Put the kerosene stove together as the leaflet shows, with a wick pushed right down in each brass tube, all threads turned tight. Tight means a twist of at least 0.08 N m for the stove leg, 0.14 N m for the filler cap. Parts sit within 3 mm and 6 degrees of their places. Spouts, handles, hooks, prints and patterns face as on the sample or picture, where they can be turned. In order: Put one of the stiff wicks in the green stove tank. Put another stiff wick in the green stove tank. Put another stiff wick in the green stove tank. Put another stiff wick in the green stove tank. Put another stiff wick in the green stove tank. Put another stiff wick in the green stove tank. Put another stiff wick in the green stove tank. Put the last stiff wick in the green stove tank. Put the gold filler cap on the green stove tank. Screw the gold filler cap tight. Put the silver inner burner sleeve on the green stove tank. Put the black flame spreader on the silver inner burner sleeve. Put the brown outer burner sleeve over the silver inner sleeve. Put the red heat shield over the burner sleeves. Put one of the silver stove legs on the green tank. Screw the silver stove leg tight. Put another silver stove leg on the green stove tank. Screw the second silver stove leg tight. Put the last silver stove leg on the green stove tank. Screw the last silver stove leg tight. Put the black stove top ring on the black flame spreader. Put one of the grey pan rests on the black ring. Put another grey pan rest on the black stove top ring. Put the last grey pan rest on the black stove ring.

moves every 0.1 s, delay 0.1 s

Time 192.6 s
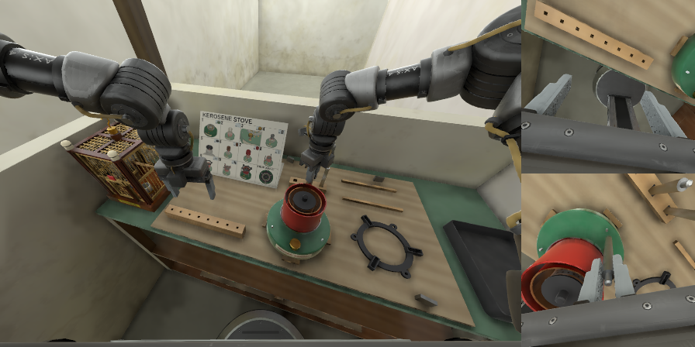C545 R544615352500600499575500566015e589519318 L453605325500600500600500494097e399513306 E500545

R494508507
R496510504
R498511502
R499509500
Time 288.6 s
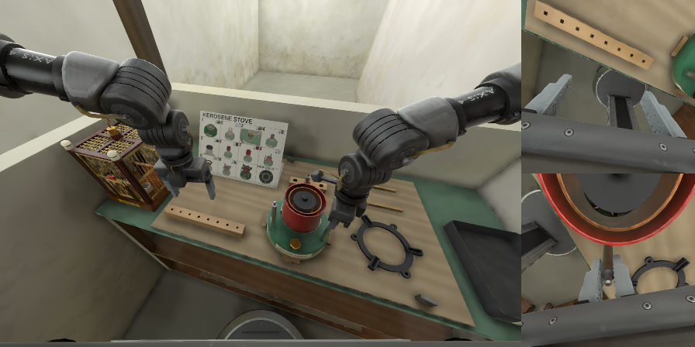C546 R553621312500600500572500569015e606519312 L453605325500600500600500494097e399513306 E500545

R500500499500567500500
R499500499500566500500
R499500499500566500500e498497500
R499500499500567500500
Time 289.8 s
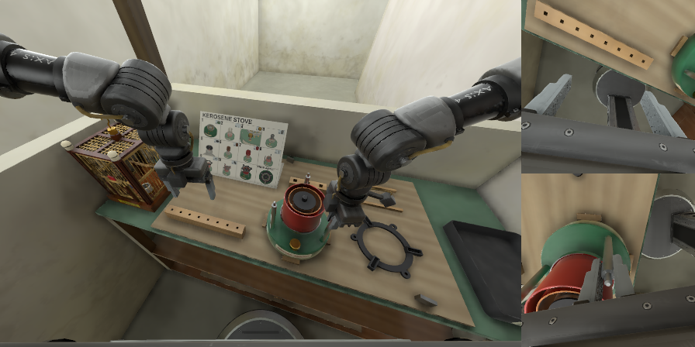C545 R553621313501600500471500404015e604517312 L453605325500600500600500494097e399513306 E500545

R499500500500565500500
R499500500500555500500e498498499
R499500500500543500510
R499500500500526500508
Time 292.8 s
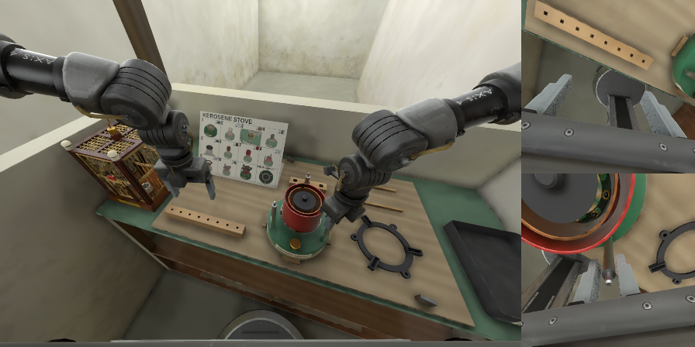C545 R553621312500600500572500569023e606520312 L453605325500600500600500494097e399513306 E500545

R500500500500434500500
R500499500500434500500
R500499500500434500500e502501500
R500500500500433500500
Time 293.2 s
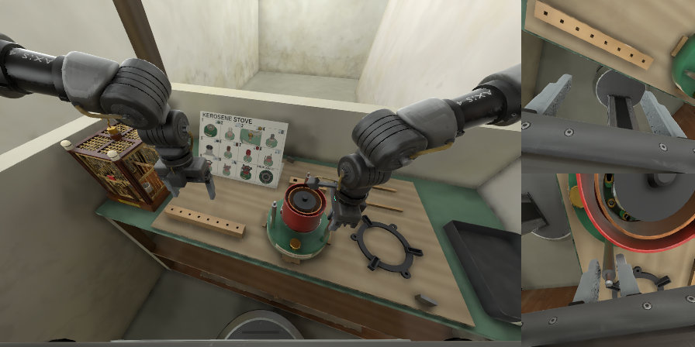C545 R553621312500600500493500600023e606520312 L454605325500600500600500494097e399513306 E500545

R500500500500434500500e500501501
R500500500500435500500
R500500500500445500500e501500500
R500500500500457500477
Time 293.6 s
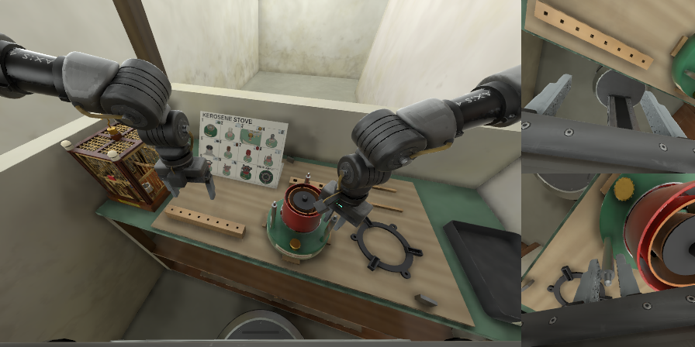C545 R553621312500600500422500562023e606521312 L453605325500600500600500494097e399513306 E500545

R500500500500474500500
hold
R500500500500509500500
R500500500500527500500e500498500
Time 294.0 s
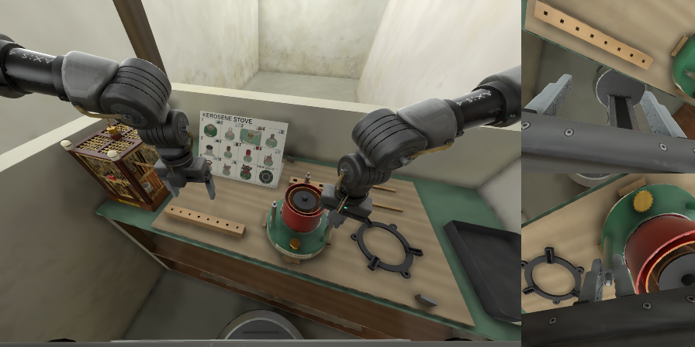C545 R553621313500600500411500546015e606521312 L453605325500600500600500494097e399513306 E500545

R500500500500545500500
R500500500500557500500e500497499
R500500500500565500500
R500500500500566500500e500497499
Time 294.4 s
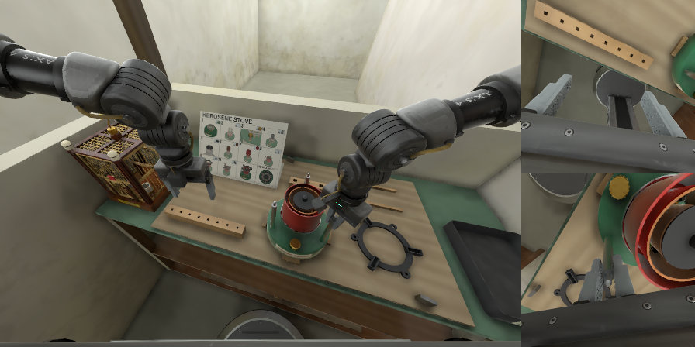C545 R553621313500600500471500596015e606520312 L453605325500600500600500494097e399513306 E500545

R500500500500567500500
R500500500500566500500e499498500
R500500500500566500500
R500500499500566500500e498496499
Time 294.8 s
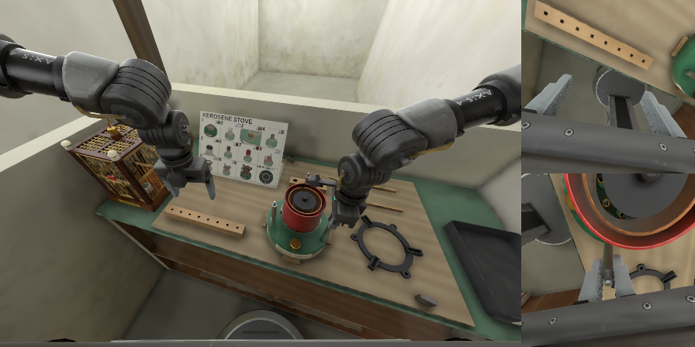C545 R553621313500600500545500589015e606520312 L453605325500600500600500494097e399513306 E500545

R500500499500567500500
R500500499500567500500
R500500499500566500500e498497500
R499500499500566500500
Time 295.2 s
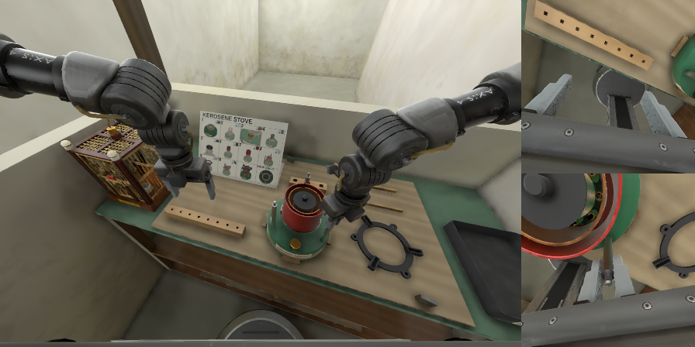C546 R553621312500600500599500511015e605519312 L453605325500600500600500494097e399513306 E500545

R499500499500566500500
R499500499500567500500e498497500
R499500499500567500500
R499500499500567500500
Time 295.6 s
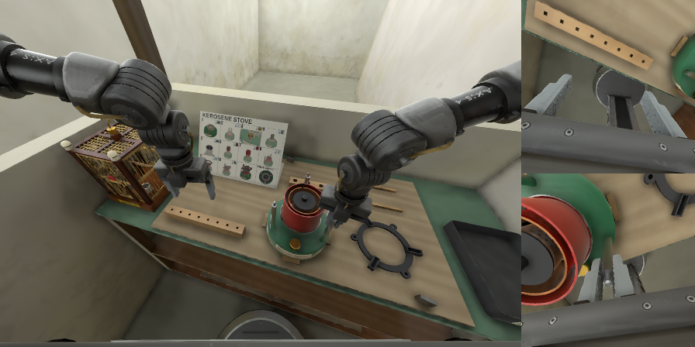C545 R553621313500600500572500431015e604518312 L453605325500600500600500494097e399513306 E500545

R499500499500566500500e497497500
R499500499500567500500
R499500500500567500500
R499500500500567500500e498497499
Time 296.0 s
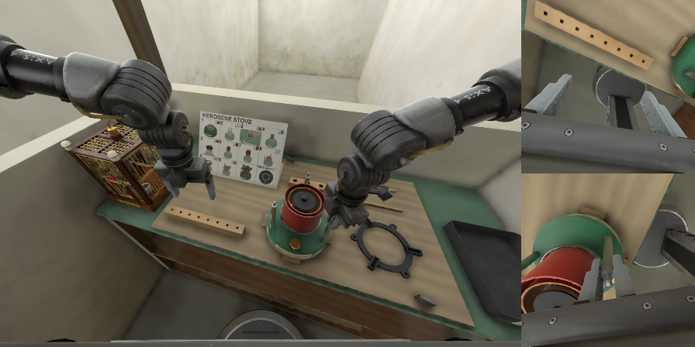C545 R553621312500600500504500400015e604518312 L453605325500600500600500494097e399513306 E500545

R499500500500567500500
R499500500500564500500
R499500500500556500500
R499500500500543500510e498498500
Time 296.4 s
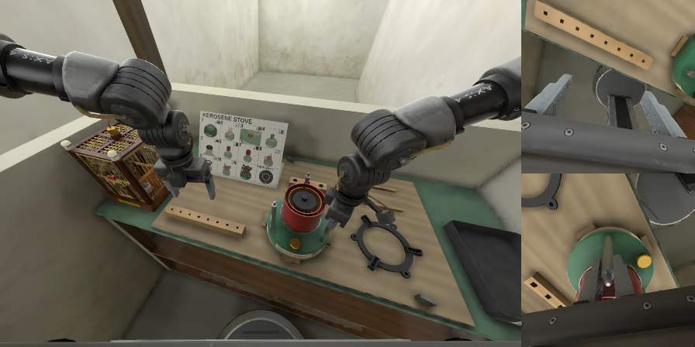C545 R553621313500600500428500430015e604517311 L453605325500600500600500494097e399513306 E500545

R499500500500526500508
R499500500500513500500
hold
hold
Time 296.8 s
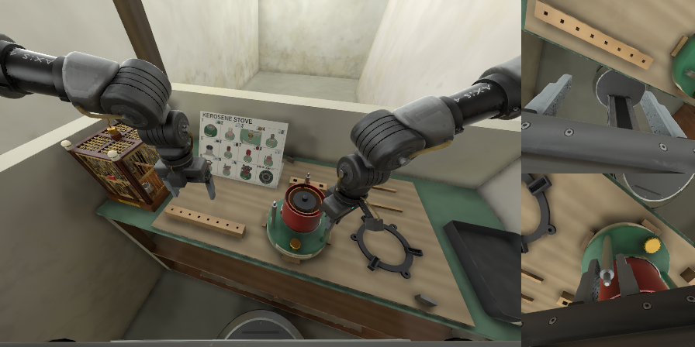C545 R553621312500600500414500450023e603516311 L454605325500600500600500494097e399513306 E500545

hold
hold
hold
R500500500500487500500
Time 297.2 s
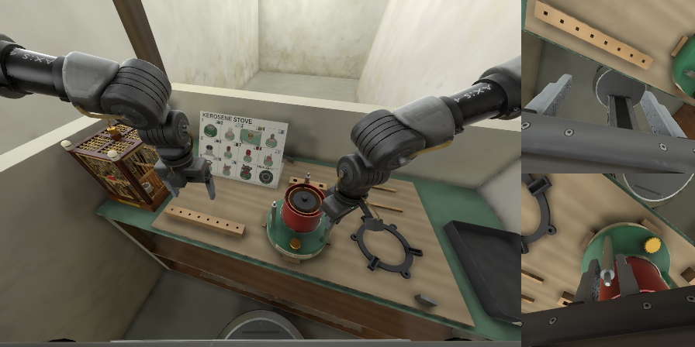C545 R553621313500600500414500449023e603516311 L453605325500600500600500494097e399513306 E500545

R500500500500472500500
R500500500500454500500e500501501
R500500500500442500500
R500500500500435500500
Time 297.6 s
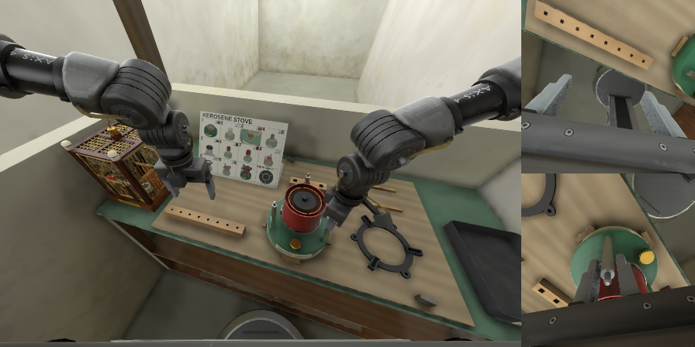C545 R553622313500600500460500408023e604517312 L453605325500600500600500494097e399513306 E500545

R500500500500434500500e500501500
R500500500500433500500
R500500500501434500500
R500500499501433500500e501502500
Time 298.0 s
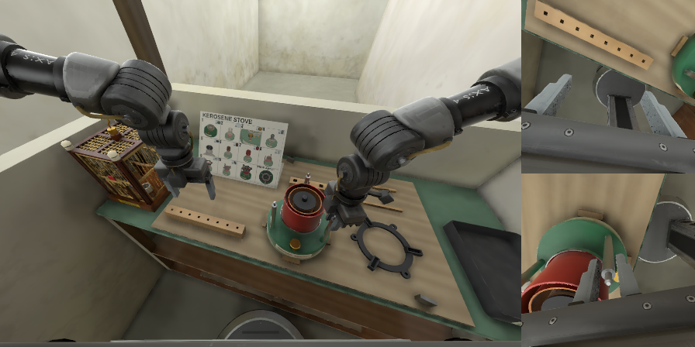C545 R553622313500600500535500406023e604518312 L453605325500600500600500494097e399513306 E500545

R500500500500434500500
R500500499500434500500
R500500500500434500500e502502500
R500500500500433500500
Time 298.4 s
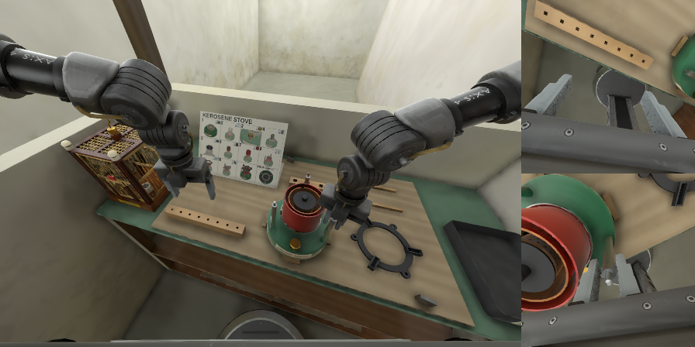C545 R553621312500600500594500467023e605519312 L453605325500600500600500494097e399513306 E500545

R500499500500434500500
R500500499500434500500e502502500
R501500500501433500500
R501500500501434500500
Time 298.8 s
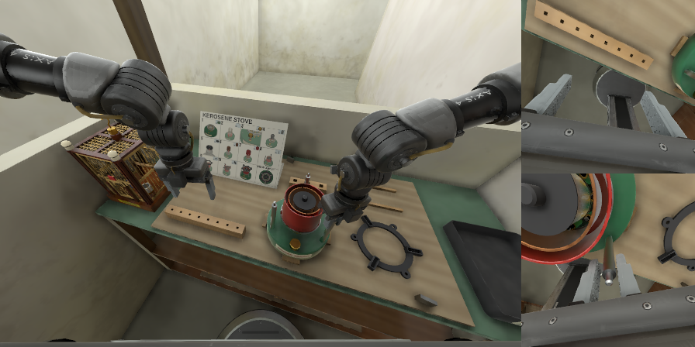C545 R553621313500600501580500560023e606519312 L453605325500600500600500494097e399513306 E500545

R500500500500434500500e502502500
R500500499500433500500
R500500500500433500500
R500500500500433500500e500501500
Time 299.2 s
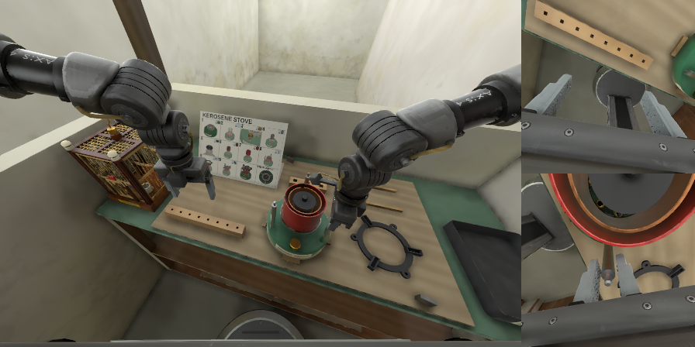C545 R553621312499600500505500600023e607521312 L454605325500600500600500494097e399513306 E500545

R500500500500433500500
R500499500500433500500
R500499500500436500500e500503501
R500500500500445500500
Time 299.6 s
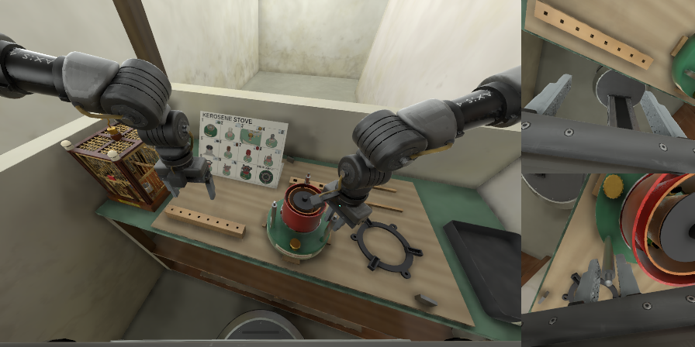C545 R553621312500600499435500576023e607521312 L453605325500600500600500494097e399513306 E500545

R500500500500456500477
R500500500500474500500
R500500500
R500500500500509500500e498497499
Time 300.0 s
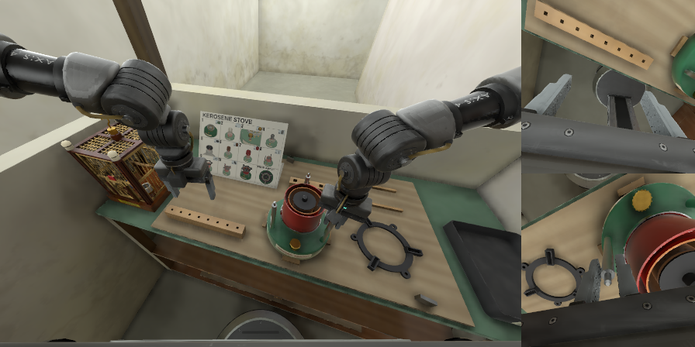C545 R553621313500600499410500543015e607522312 L453605325500600500600500494097e399513306 E500545

R500500500500527500500
R500500500500546500500
R500500500500558500500e499497499
R500500500500565500500
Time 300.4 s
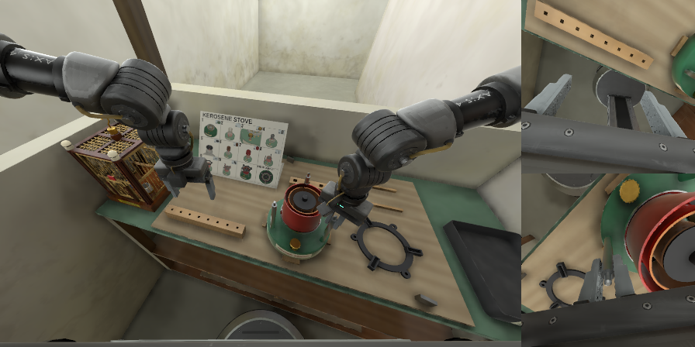C545 R553621313500600499442500582015e607521312 L453605325500600500600500494097e399513306 E500545

R500500500500567500500
R499500500500567500500e499499500
R500500500500566500500
R499500499500567500500e498497500
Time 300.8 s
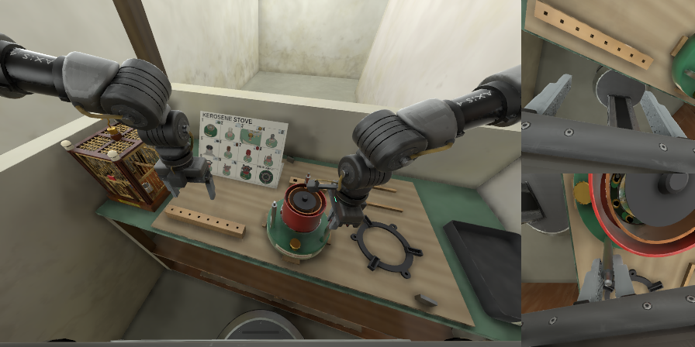C545 R553621313500600500536500593015e606520312 L453605325500600500600500494097e399513306 E500545

R499500499500567500500
R499500500500567500500e497496500
R499500500500566500500
R499500500500567500500e498497500
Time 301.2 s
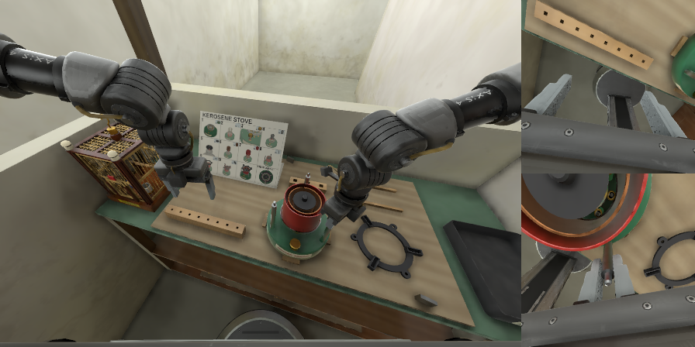C545 R553621313500600501595500531015e605519312 L453605325500600500600500494097e399513306 E500545

R499500500500567500500
R499500500500567500500e498497500
R499500500500566501500
R499500500500567500500e498496500
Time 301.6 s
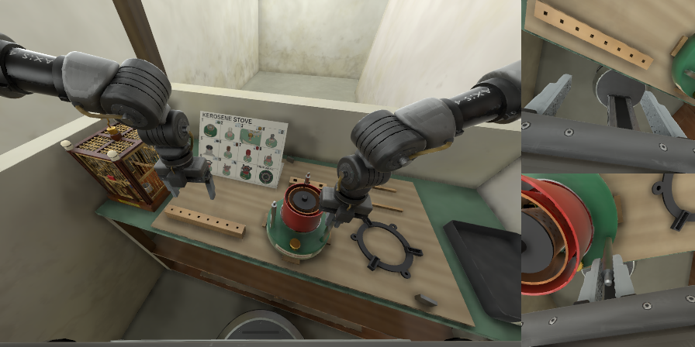C545 R553621313500600500590500456015e604518312 L453605325500600500600500494097e399513306 E500545

R499500500500567500500
R499501500500567500500e498496500
R499501500500566500500
R499500500500566500500
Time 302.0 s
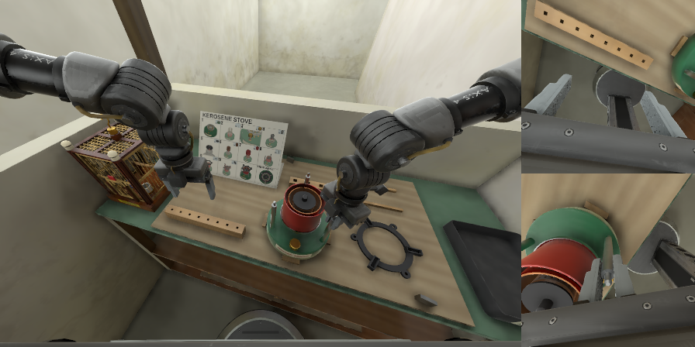C545 R553621313501600500523500403015e603517312 L453605325500600500600500494097e399513306 E500545

R500500500500566500500e499498500
R500500500500567500500
R499500500500565500500
R500500500500557500500e499498499
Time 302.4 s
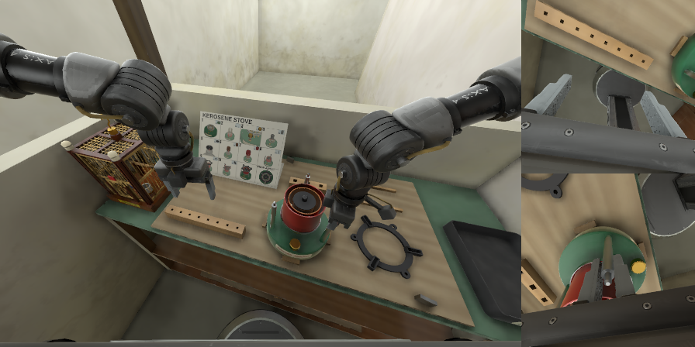C545 R553622313501600500441500419016e603517312 L453605325500600500600500494097e399513306 E500545

R500500499500544500500
R501500499500526500500
R500500499
hold
